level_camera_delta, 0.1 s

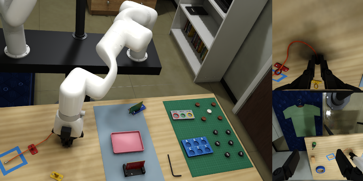R -476 654 761, 0 100 0, 99 0 17, 89. L -100 906 554, -4 99 -9, 100 3 -5, 14. Camera 1733, 13 72 68, 98 -18 0

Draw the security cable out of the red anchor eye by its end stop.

L504495503500500500487
